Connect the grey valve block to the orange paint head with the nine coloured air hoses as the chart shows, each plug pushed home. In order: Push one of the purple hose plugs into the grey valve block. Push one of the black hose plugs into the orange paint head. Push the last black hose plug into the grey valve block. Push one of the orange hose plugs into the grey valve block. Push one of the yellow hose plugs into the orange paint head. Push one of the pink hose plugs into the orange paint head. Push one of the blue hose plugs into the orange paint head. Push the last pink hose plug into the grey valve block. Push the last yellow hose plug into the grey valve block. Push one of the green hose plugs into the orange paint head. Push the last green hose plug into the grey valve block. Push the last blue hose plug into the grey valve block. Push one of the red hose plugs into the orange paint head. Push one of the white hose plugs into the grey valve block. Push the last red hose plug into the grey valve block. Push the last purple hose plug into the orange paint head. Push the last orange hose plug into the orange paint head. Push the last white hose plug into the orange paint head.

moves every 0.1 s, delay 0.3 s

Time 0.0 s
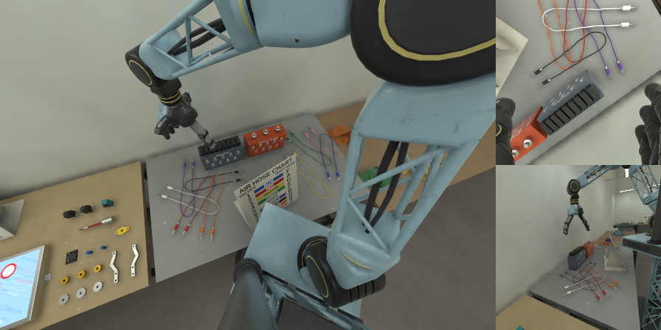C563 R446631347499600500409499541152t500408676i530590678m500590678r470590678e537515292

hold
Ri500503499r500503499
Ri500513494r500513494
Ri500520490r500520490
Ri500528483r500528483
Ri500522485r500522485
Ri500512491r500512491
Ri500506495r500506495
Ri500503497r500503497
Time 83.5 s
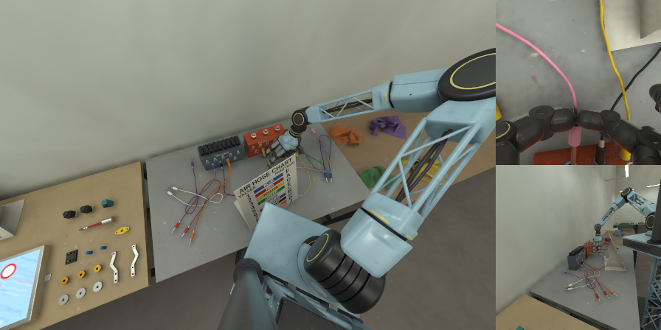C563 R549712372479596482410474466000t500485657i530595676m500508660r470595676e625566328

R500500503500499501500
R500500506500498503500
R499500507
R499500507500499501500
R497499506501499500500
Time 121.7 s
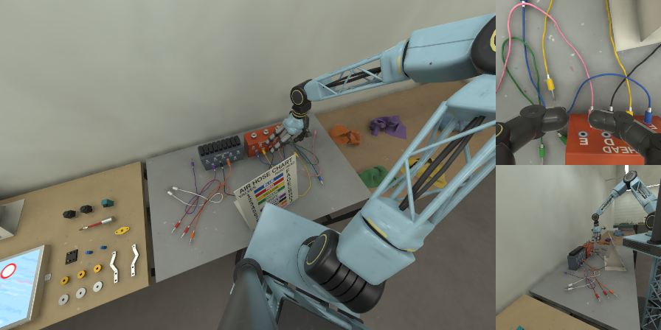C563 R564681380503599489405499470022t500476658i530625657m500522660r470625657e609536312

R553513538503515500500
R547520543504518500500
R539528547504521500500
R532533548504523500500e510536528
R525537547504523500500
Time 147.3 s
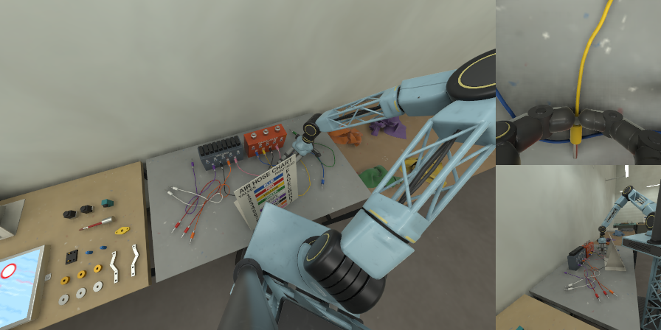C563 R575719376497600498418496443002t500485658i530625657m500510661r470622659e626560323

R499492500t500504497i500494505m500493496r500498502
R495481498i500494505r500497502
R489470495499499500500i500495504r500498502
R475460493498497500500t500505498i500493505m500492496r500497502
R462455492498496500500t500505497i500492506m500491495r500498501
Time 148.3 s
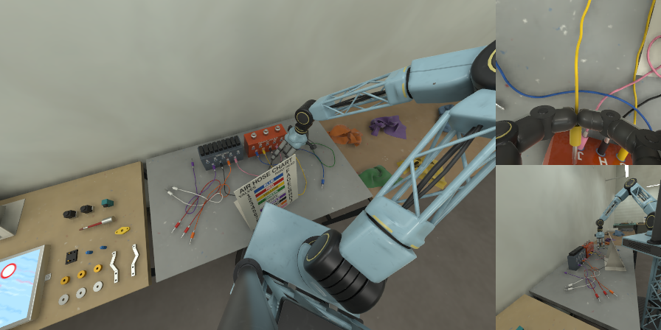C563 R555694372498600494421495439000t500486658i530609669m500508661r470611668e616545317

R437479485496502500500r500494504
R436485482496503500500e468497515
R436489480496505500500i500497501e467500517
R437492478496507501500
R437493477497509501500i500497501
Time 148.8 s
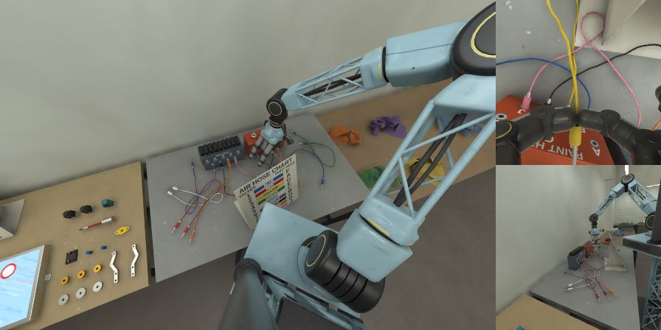C563 R524682365498599489421492440000t500486658i530600674m500508661r470605672e599540322

R437495475497511501500i500496501r500500499
R438496475496513501500
R440503475496513501500r500499500
R444512476495513502500r500495502
R460530482496509503500
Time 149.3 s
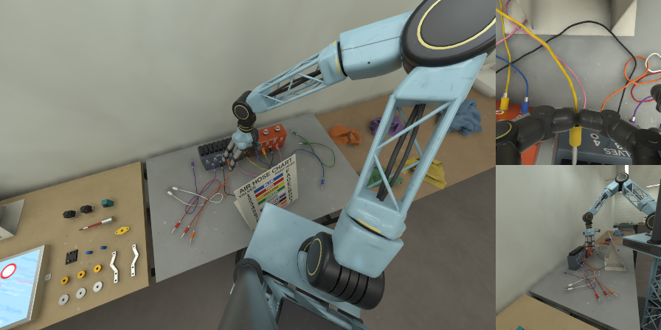C563 R491679352496598483412488455000t500486658i530594676m500508661r470602673e578539329

R478543491497504503500r500494503
R494543497498501502500e491530525
R499532500e496523518
R501517500e499511509
Re499503502
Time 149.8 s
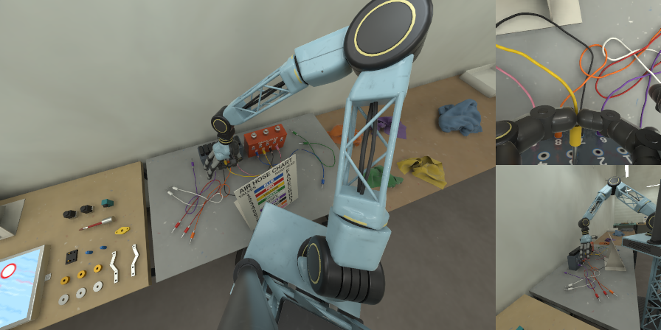C563 R473694345491597477407484467000t500486658i530594676m500508661r470597676e564550340

hold
hold
hold
R500500500
R500500501
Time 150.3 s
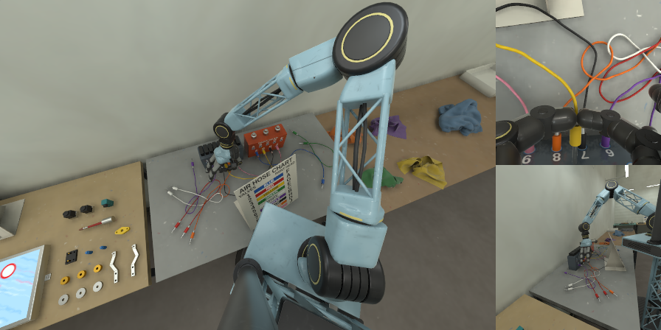C563 R473698345491597477407483468000t500486658i530594676m500508661r470596676e563553342

R499501504500500501500
R499501506
R498501507
R497500506
R497500506502499501500
R498500506505498502500
R499500505509497504500
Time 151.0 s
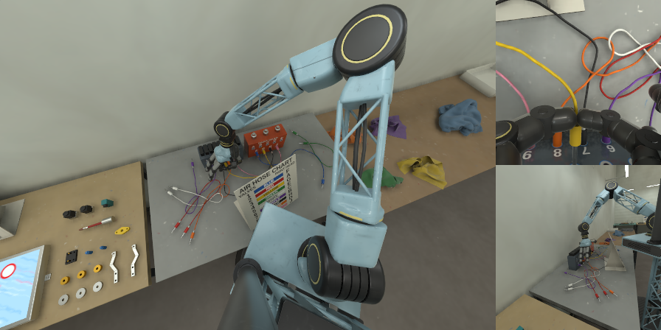C563 R472698347490597477407483467000t500486658i530594676m500508661r470596676e563554343

R498500504512497505500
R499500503513497506500
R499499504514496506500
R499499506515496507500
R497499508513496506500
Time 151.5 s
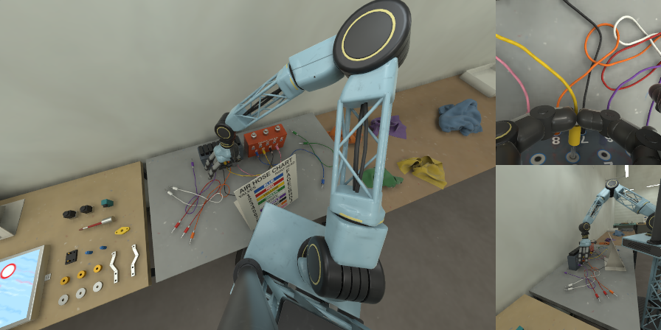C563 R471699350485598490409482461000t500486659i530594676m500508661r470596676e560547338

R496499510510497505500
R496499513507498503500
R495498515
R494498517502500501500
R495499516
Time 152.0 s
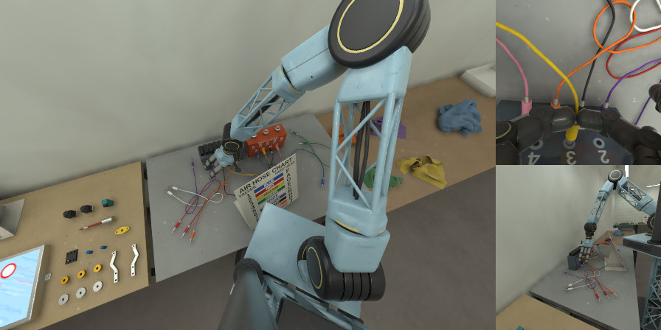C563 R470699353476597508414482452000t500485659i530594676m500508660r470596676e550537328

R497499509
hold
R498499506
R500499501
R501499499
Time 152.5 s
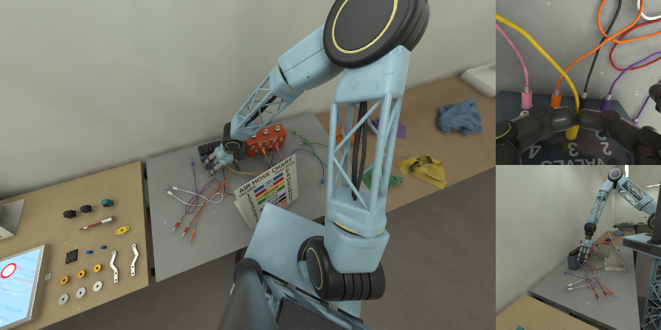C563 R469699356475596510414483452000t500485659i530594676m500508660r470596676e550537329

hold
hold
Rt500508495i500501500r500499500
Rt500504496i500508497m500495496r500507496
Rt500497498i500519490m500506499r500517491
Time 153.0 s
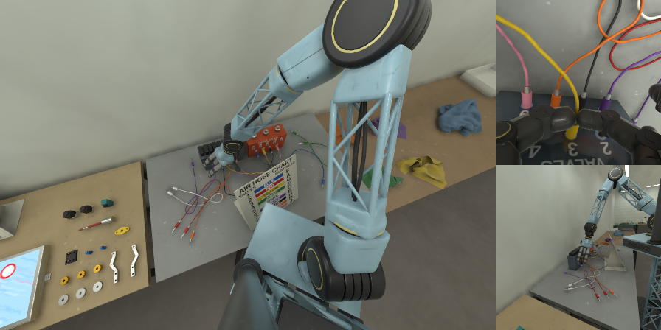C563 R469698355475596510414483452000t500485659i530594676m500508660r470596676e549536327

Rt500492499i500522487m500513500r500522486
Rt500491500i500519487m500514501r500522484
R500500499t500493500i500514489m500510501r500514489
Rt500497500m500504501
Rm500501500
Rr500501499
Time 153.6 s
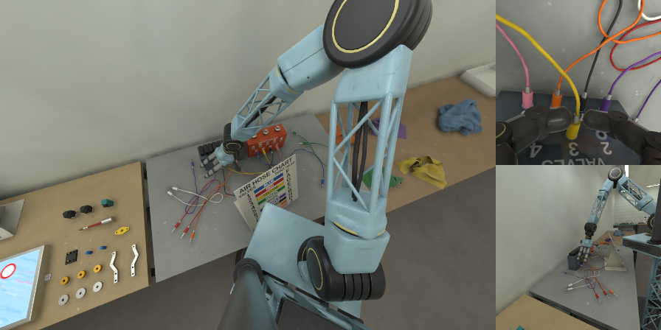C563 R469698355475596511414483452019t500478658i530618662m500520660r470619661e549536327

hold
R501498499499500500500
R503487496495502497500e517500502
R505476492491504495500e527500502
R508468489488504493500e532500502
R518466494486502492500e532500500
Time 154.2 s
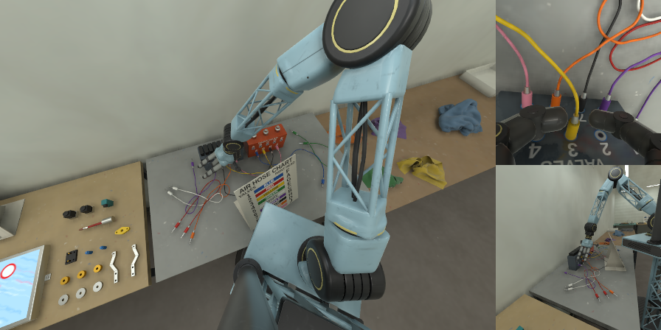C563 R470698355475596510414483452023t500476658i530624657m500522660r470624657e552536327

R528465500484499490500e533502501
R541471507486494491500
R554484514491489493500
R563495519496486496500
R566501520499484497500
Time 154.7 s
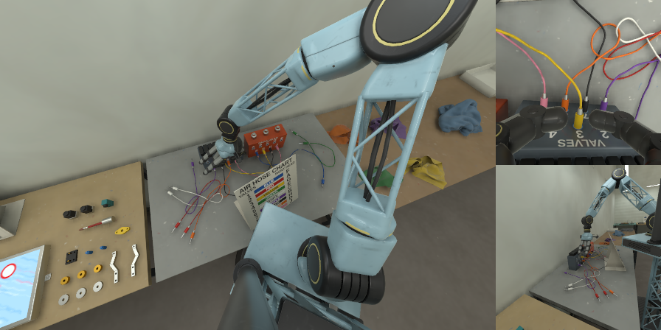C563 R479682352489599489410485458023t500476658i530624657m500522660r470625657e568536327

R566504520500483498500
R566506521501483499500
R566506522502483500500
R565506523502483500500
R563507526503483500500
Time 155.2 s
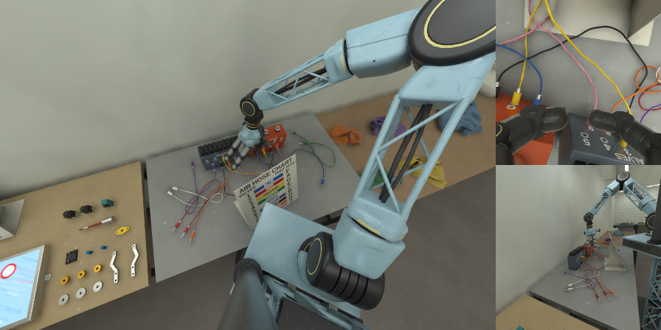C563 R511680361498599484424488436023t500476658i530624657m500522660r470625657e590538324

R562508529503484500500e538513493
R560509532503486500500e537516495
R557512536503488500500
R551516542503491501500
R546519546503494501500
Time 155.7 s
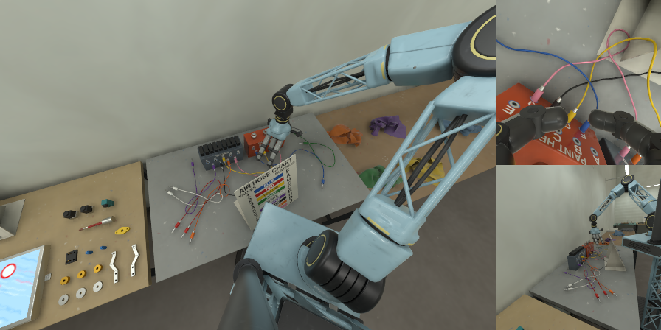C563 R544684374501599488446490416023t500476658i530624657m500522660r470625657e611544319

R542522550504497501500
R537525553504499501500e517535518
R532527553504501501500e513538521
R528529551503502501500e508539522
R521528543503502500500e503534520
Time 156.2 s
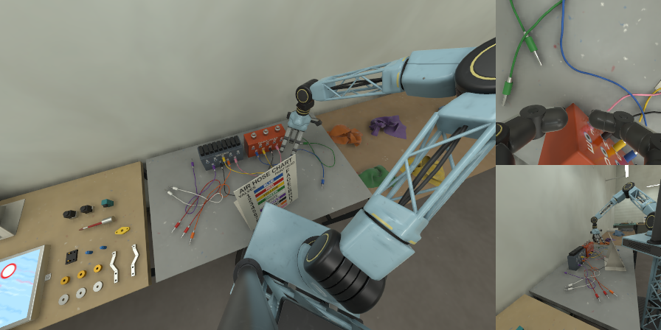C563 R568693397499600492457493410023t500476658i530624657m500522660r470625657e623559325

R514526533503502500500e501528517
R508519520503502500500e499517511
R503509509e499507505
hold
hold
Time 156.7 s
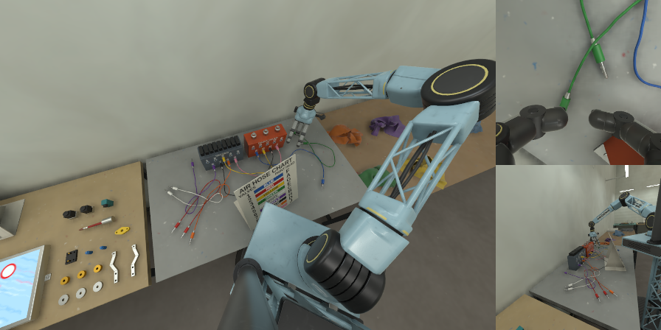C563 R581707418497600495455495411023t500476658i530624657m500522660r470625657e626576334

R500502500
R501515499500499499500
R501527498500497499500
R501530499501497499500
R501523500
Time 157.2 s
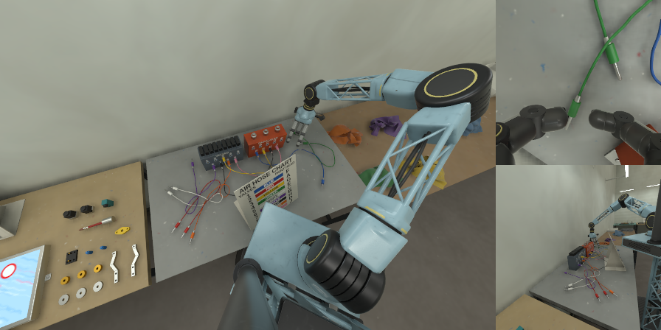C563 R581708419498600497455496411023t500476658i530624657m500522660r470625657e625577335

R500512499
R500504500
hold
hold
hold
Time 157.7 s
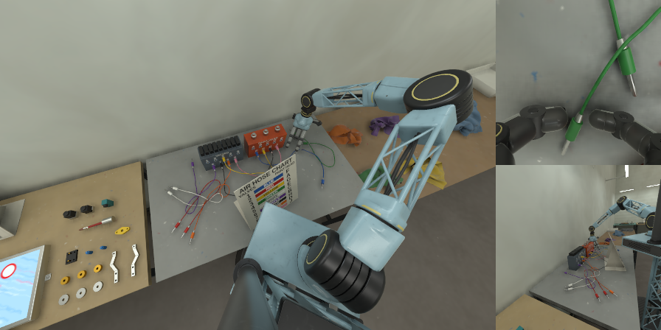C563 R581720419499600497457497410023t500476658i530624657m500522660r470625657e625582338

R499500497t500502500m500498500
R498501495t500505500m500495500
Rm500495500
Rt500504500m500495500
Rt500503500m500495500
Rt500503500m500495500
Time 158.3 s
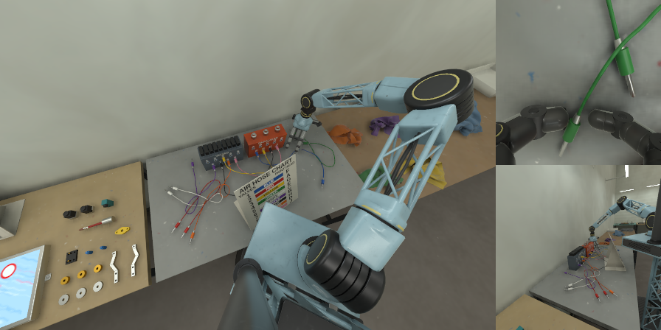C563 R581720418499600498457497410017t500479658i530624657m500519660r470625657e625581337

Rt500504500m500495500
Rt500504500m500495500
Rt500504500m500495500
R500499499t500500499m500499499
R500496499t500501498i500498501m500496497r500498502
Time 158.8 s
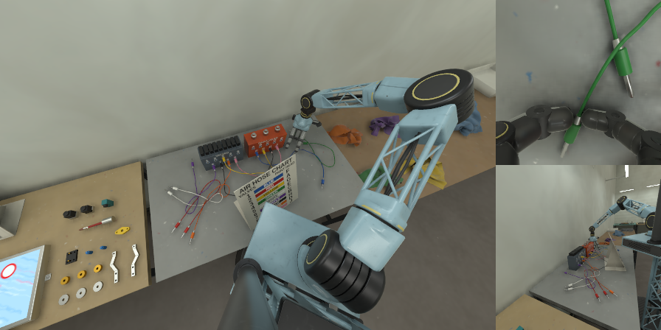C563 R581720418499600498457497410006t500483658i530624657m500512660r470625657e625581337

R500492499t500503497i500493506m500493495r500494505
R501482493499502500500t500505497i500493506m500491495r500493506e503488492
R501472485499504499500i500492506r500492506e504478485
R501463470498509499500t500503499i500492506m500496499r500492506
R498460458497513499500i500492506r500492506
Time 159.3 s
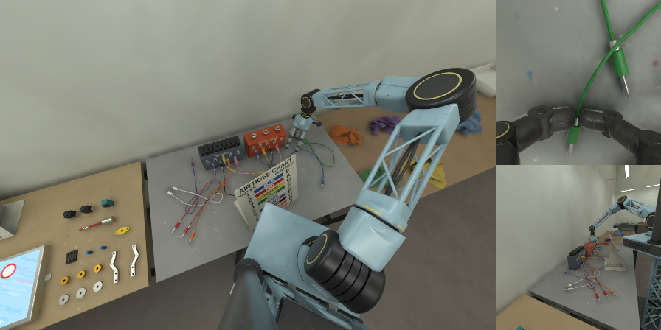C563 R581718417499600498457497410002t500484657i530621660m500509659r470621660e625578336

R496461449496516499500i500494504r500493505
R493464445496517499500r500496503
R491467443495519499500
R486469443494521499500t500503499i500501499
R475472449493523500500r500501499e484466476
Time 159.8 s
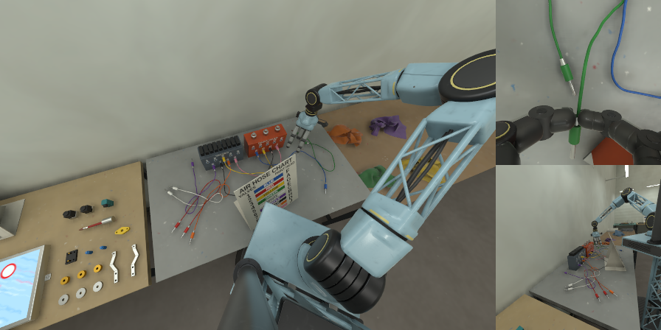C563 R580699398500600494440496420001t500485658i530609669m500509660r470610668e624556321

R462475458492525500500e481474486
R451481478491526501500
R448490496491523502500
R462515505493515503500
R482538504494506502500
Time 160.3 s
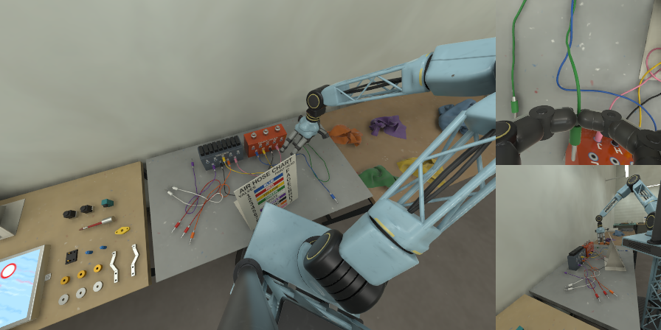C563 R567684373497599486414491450001t500485658i530610668m500509660r470610668e614539311

R496543502497501502500t500503499m500495498
R499533501i500499501m500494497r500499501
R499516499t500504498i500497502r500497502
R501505499t500505498i500495503m500493496r500494503
Rt500505497i500494504m500492495r500494504
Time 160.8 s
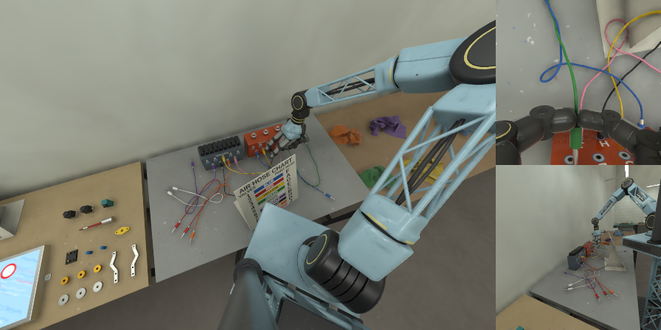C563 R554696374491597477407484468000t500486658i530610668m500508660r470610668e612550324

Rt500506497i500493504m500491495r500493504
Ri500493504m500490494r500493504
Ri500494503
R500500501498500500500t500504498i500494503m500494497r500494503
R500500503493500498500i500496502
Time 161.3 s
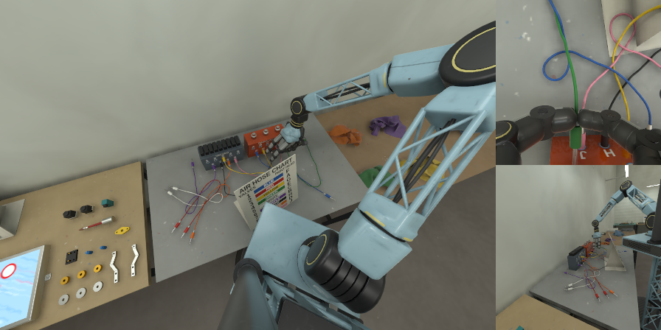C563 R554699374491597478407484467000t500486658i530602673m500508660r470603673e612550325

R500500506491500497500i500498501r500498501
R498500507
R498500506m500493496
R498499505502500501500i500499500r500499500
R498500506505499502500
